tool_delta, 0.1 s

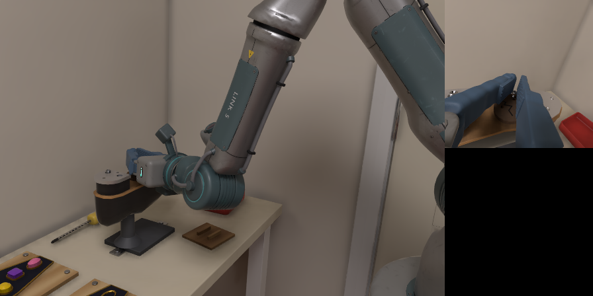R -157 270 820, -62 8 78, 78 11 61, 7. Camera 438, 1 28 96, 100 -4 0

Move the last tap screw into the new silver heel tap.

R516482484500500500498
